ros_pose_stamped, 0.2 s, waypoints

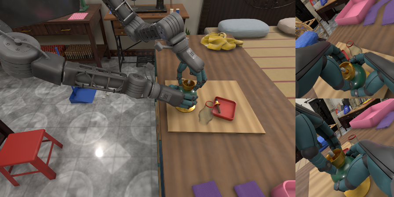R 613 271 84, 5 89 -45, 100 -5 0, 70, tips 17 6 125, 22 91 126, 3 92 126, -12 85 122. L 613 272 133, 1 0 -100, -97 -24 -1, 51, tips 15 -13 125, 23 -79 125, 6 -80 125, -10 -40 65. Base. Camera 870 -176 541, -53 47 -70, 68 73 -2
right_pose: {position: {x: 0.6125, y: 0.2712, z: 0.0836}, orientation: {x: -0.619, y: -0.585, z: -0.380, w: 0.360}}
right_gripper: {position: 0.0703}
right_thumb: {thumb_x: 0.0166, thumb_y: 0.0059, thumb_z: 0.1247}
right_index: {index_x: 0.0216, index_y: 0.0907, index_z: 0.1255}
right_middle: {middle_x: 0.0028, middle_y: 0.0916, middle_z: 0.1255}
right_ring: {ring_x: -0.0122, ring_y: 0.0853, ring_z: 0.1216}
left_pose: {position: {x: 0.6132, y: 0.2716, z: 0.1328}, orientation: {x: -0.786, y: 0.618, z: -0.004, w: 0.002}}
left_gripper: {position: 0.0513}
left_thumb: {thumb_x: 0.0152, thumb_y: -0.0132, thumb_z: 0.1247}
left_index: {index_x: 0.0235, index_y: -0.0793, index_z: 0.1255}
left_middle: {middle_x: 0.0062, middle_y: -0.0797, middle_z: 0.1254}
left_ring: {ring_x: -0.0098, ring_y: -0.0401, ring_z: 0.0652}
base: {forward: 0.0000, left: 0.0000, turn_left: 0.000}

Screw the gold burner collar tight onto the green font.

right_pose: {position: {x: 0.6127, y: 0.2709, z: 0.0836}, orientation: {x: -0.618, y: -0.586, z: -0.380, w: 0.361}}
right_gripper: {position: 0.0553}
right_thumb: {thumb_x: 0.0175, thumb_y: 0.0509, thumb_z: 0.1147}
right_index: {index_x: 0.0200, index_y: 0.0619, index_z: 0.1226}
right_middle: {middle_x: 0.0044, middle_y: 0.0725, middle_z: 0.1233}
right_ring: {ring_x: -0.0123, ring_y: 0.0851, ring_z: 0.1216}
left_pose: {position: {x: 0.6140, y: 0.2710, z: 0.1328}, orientation: {x: -0.914, y: 0.406, z: -0.003, w: 0.002}}
left_gripper: {position: 0.0519}
left_thumb: {thumb_x: 0.0150, thumb_y: -0.0133, thumb_z: 0.1247}
left_index: {index_x: 0.0233, index_y: -0.0789, index_z: 0.1255}
left_middle: {middle_x: 0.0062, middle_y: -0.0799, middle_z: 0.1254}
left_ring: {ring_x: -0.0098, ring_y: -0.0401, ring_z: 0.0656}
